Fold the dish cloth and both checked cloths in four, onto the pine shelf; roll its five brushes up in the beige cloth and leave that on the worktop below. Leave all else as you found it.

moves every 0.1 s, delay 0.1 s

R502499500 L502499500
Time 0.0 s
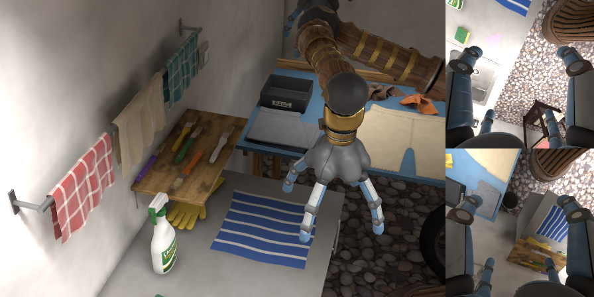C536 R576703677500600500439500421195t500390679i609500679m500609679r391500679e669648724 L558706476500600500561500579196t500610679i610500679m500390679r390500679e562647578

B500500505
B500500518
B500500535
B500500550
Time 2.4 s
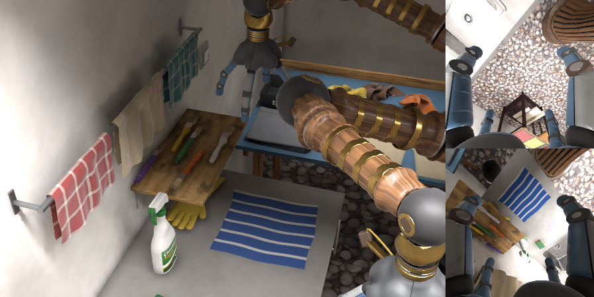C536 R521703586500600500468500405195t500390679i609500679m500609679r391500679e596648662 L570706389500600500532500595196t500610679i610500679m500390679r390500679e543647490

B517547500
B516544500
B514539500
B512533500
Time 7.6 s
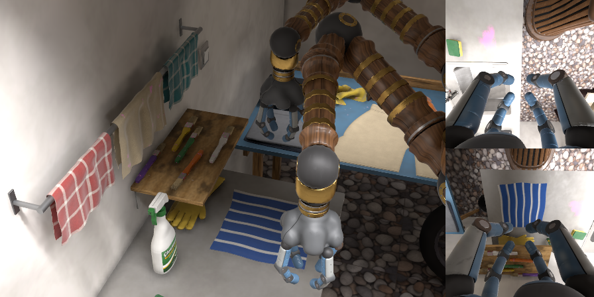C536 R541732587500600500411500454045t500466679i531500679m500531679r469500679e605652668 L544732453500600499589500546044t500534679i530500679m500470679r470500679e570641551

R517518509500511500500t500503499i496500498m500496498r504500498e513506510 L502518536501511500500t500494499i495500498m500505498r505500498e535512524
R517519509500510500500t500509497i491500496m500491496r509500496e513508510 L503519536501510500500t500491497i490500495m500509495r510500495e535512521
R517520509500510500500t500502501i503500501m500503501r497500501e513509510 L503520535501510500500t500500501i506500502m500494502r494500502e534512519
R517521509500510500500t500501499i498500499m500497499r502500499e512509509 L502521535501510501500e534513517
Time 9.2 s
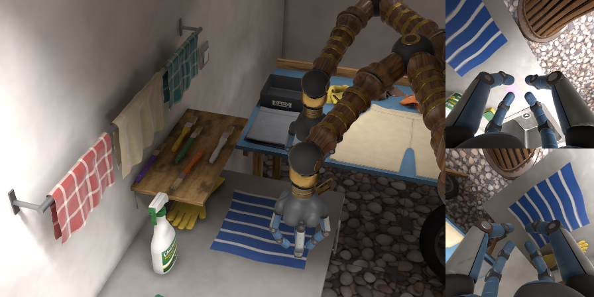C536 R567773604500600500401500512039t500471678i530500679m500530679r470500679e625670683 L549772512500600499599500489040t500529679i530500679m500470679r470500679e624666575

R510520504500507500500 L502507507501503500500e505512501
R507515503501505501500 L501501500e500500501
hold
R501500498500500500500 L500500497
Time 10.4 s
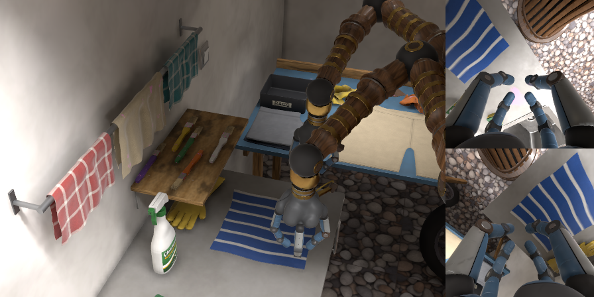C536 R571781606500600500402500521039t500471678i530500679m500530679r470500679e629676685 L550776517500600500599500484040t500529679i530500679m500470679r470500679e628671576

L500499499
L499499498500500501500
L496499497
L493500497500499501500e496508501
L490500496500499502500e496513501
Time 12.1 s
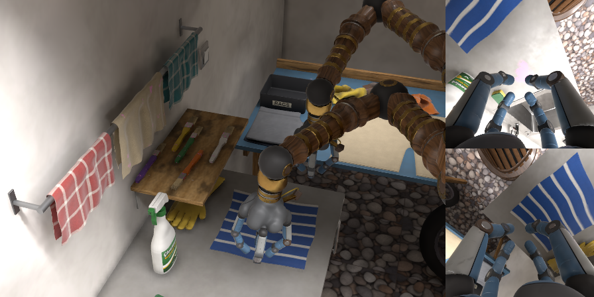C536 R571781606500600500402500521039t500471678i530500679m500530679r470500679e629676685 L520774508487599494598512487040t500529679i530500679m500470679r470500679e613701574

L476498488497502503500e485536489
L477499488497502503500e485535487
L478499488497502502500e484536485
L480501488496502502500e485536483
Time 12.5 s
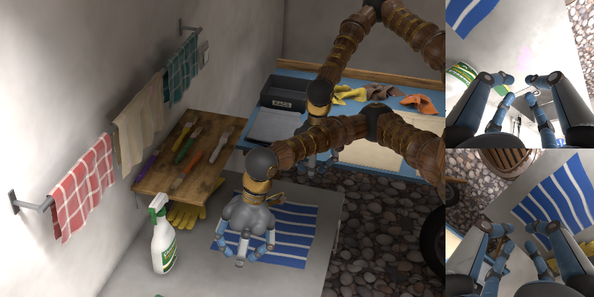C536 R571781606500600500402500521039t500471678i530500679m500530679r470500679e629676685 L510773504483598490598515485040t500529679i530500679m500470679r470500679e606717569

L482502488496502501500e486535482
L484503488496503500500e486534481
L486505488496503500500e487533480
L488507489496503499500e489532479
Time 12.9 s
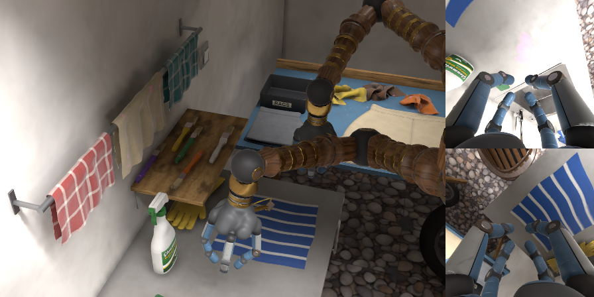C536 R571781606500600500402500521039t500471678i530500679m500530679r470500679e629676685 L500773498482597483597515480040t500529679i530500679m500470679r470500679e599732562

L490508489496503499500e490530478
L492509489496502498500e491529478
L495510490496502498500e492527478
L496510490496503497500e493524478
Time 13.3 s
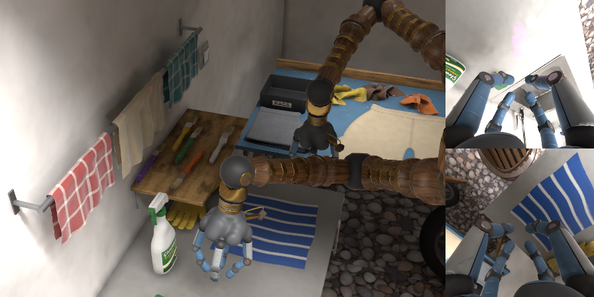C536 R571781606500600500402500521039t500471678i530500679m500530679r470500679e629676685 L495777494484596477596511475040t500529679i530500679m500470679r470500679e595746552

L497511490497503497500e494522479
L499511490497502497500e495520480
L500511490497502497500e496519481
L500511491497502497500e496516483
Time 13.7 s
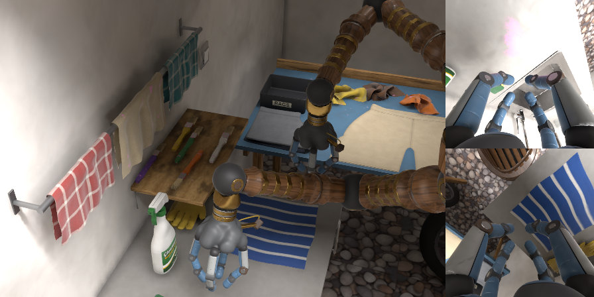C536 R571781606500600500402500521039t500471678i530500679m500530679r470500679e629676685 L494782490487595471596504472040t500529679i530500679m500470679r470500679e593756543

L501510492497501497500e497514484
L502509493498501497500e497512486
L503508494498501498500e498509489
L502506494498501498500e498507491
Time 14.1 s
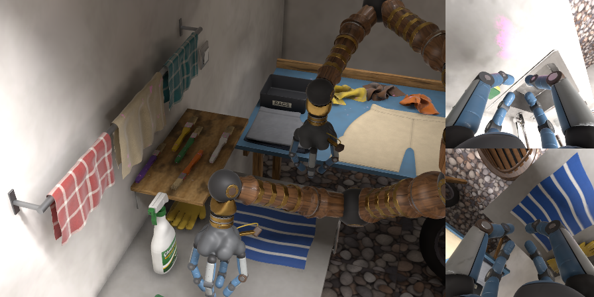C536 R571781606500600500402500521039t500471678i530500679m500530679r470500679e629676685 L494786487491594467595499469040t500529679i530500679m500470679r470500679e592763535

L502504495e497504493
L502503496500500499500e498503495
L501502498500500499500
hold
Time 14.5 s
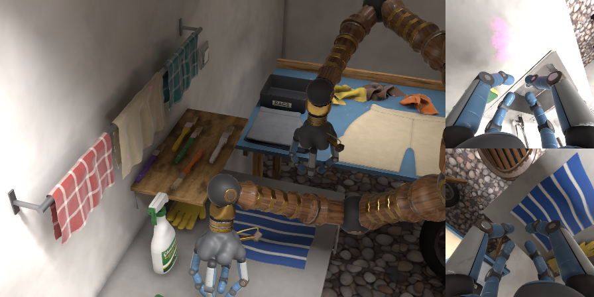C536 R571781606500600500402500521039t500471678i530500679m500530679r470500679e629676685 L495789485493593465595495469040t500529679i530500679m500470679r470500679e592766532

hold
hold
hold
L500498499
L499497500499500501500
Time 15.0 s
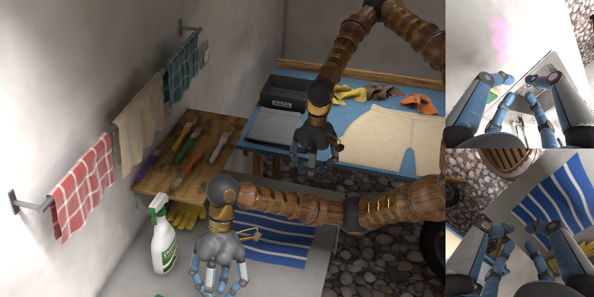C536 R571781606500600500402500521039t500471678i530500679m500530679r470500679e629676685 L495789485494593465595495469040t500529679i530500679m500470679r470500679e591766532

L498496501499501502500e499502497
L498495502499501502500e498504495
L497493502498501502500e498503495
L495492503498501502500e498502495
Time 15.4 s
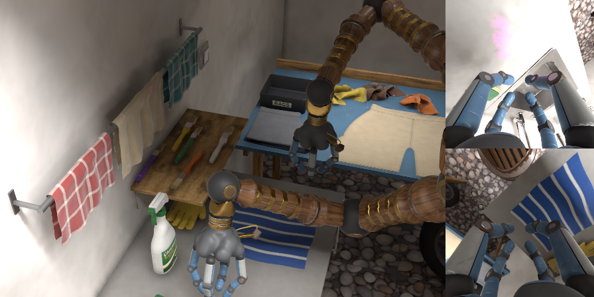C536 R571781606500600500402500521039t500471678i530500679m500530679r470500679e629676685 L493787486491593463595496468040t500529679i530500679m500470679r470500679e592767531

L495491505498501503500e498503494
L495490507497502503500e498505493
L495489508496502504500e499505493
L495489510496502504500e499506492
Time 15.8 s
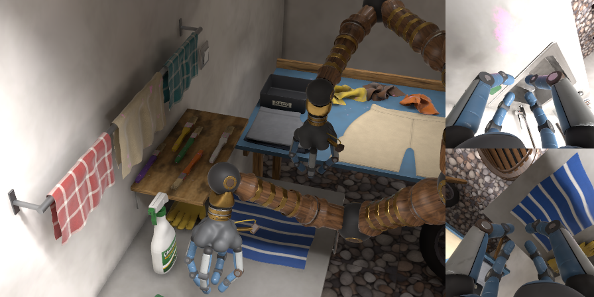C536 R571781606500600500402500521039t500471678i530500679m500530679r470500679e629676685 L490783490486590459594499465040t500529679i530500679m500470679r470500679e591769528

L495489512497503504500e499506491
L496490512496503504500e499507490
L496490513496503505500e499507488
L496491513497503505500e499508487
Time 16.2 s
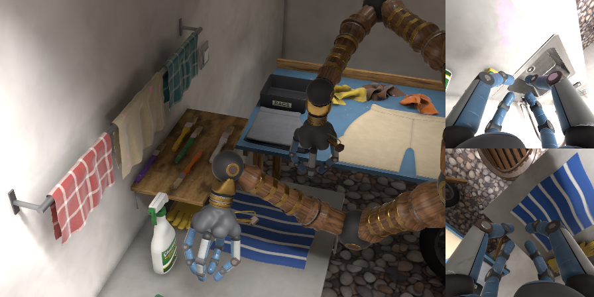C536 R571781606500600500402500521039t500471678i530500679m500530679r470500679e629676685 L488778495479586454592502462040t500529679i530500679m500470679r470500679e591772524

L497492512497503506500e498508486
L497493511498503506500e498509484
L495494509500503506500e495508482
L494496504501502507500e494509479
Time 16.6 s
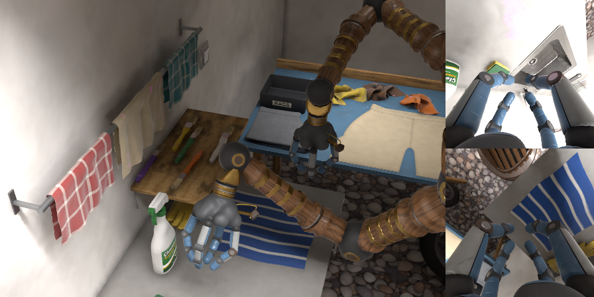C536 R571781606500600500402500521039t500471678i530500679m500530679r470500679e629676685 L486774501469582452590509457040t500529679i530500679m500470679r470500679e591776517

L493497499503502507500e493509478
L492498496505502506500e493507478
L493500493506501505500e493506478
L494501492506501505500e494507478
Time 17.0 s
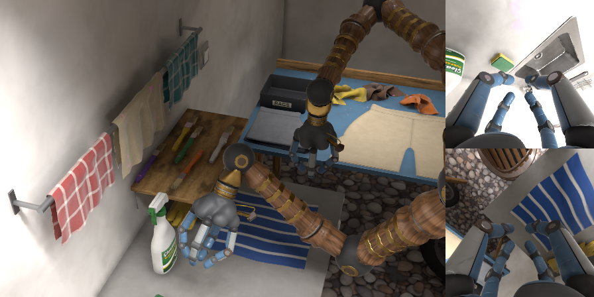C536 R571781606500600500402500521039t500471678i530500679m500530679r470500679e629676685 L482773502461581456588518456040t500529679i530500679m500470679r470500679e588780507

L495501492506501505500e495507478
L496501493507501504500e496506479
L498503493507501504500e497506479
L499504494507501503500e499506479
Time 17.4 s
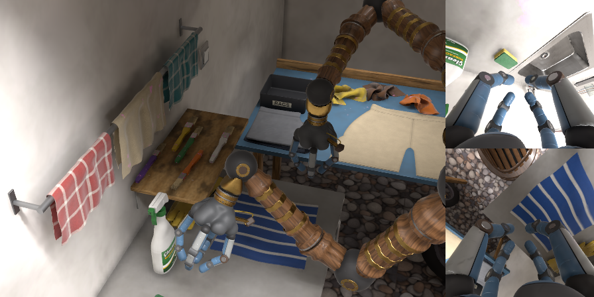C536 R571781606500600500402500521039t500471678i530500679m500530679r470500679e629676685 L479774500455582465586529458040t500529679i530500679m500470679r470500679e586783498

L501505495507501502500e500505479
L502506496507501502500e501505480
L504507497507502502500e503506480
L506507498508502501500e504506481
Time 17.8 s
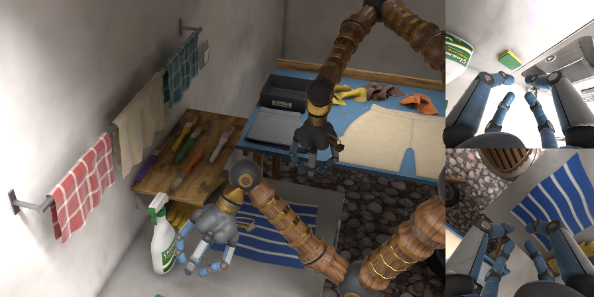C536 R571781606500600499402500521039t500471678i530500679m500530679r470500679e629676685 L479777498452583473584536460040t500529679i530500679m500470679r470500679e587786488

L508508499508502500500e505505483
L509508501508502500500e505504484
L510508502508502499500e506504485
L511508502507501499500e506504487
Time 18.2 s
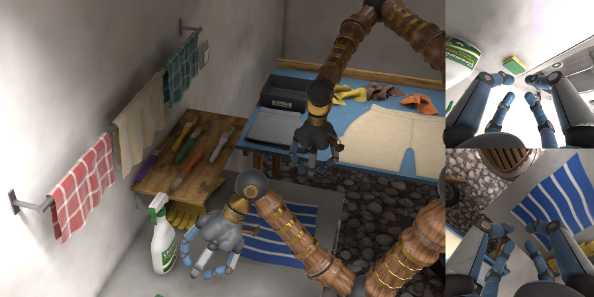C536 R571781606500600500402500521039t500471678i530500679m500530679r470500679e629676685 L483781500451586484583541462040t500529679i530500679m500470679r470500679e590788480

L512508503507501499500e507504487
L512507504507502498500e507503488
L512507504507502498500e507503490
L513507505507501498500e507503491
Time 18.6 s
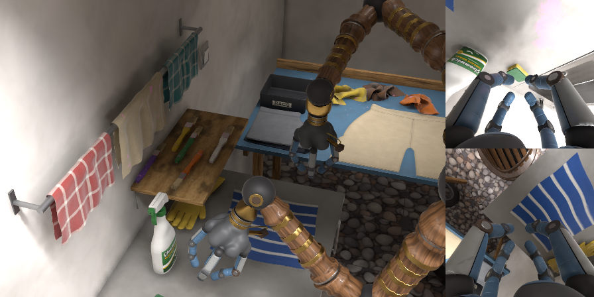C536 R571781606500600500402500521039t500471678i530500679m500530679r470500679e629676685 L488785502452588494583543464040t500529679i530500679m500470679r470500679e593790474

L513506506507501498500e507503492
L513505506507502498500e507502493
L513505505507502497500e506502494
L512504505506501497500e505502495
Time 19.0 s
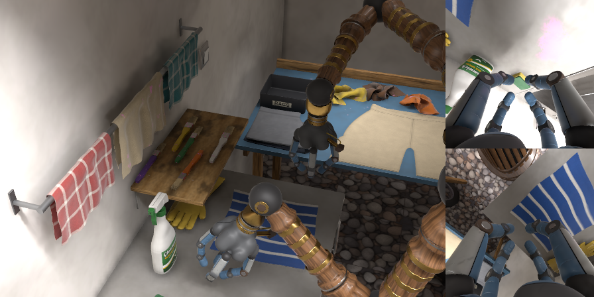C536 R571781606500600500402500521039t500471678i530500679m500530679r470500679e629676685 L494787506455589504584544467040t500529679i530500679m500470679r470500679e598792470

L512504505505501498500e505502496
L511503505505501498500e505502496
L510502505505501498500e504501497
L509501504504501498500e503500498
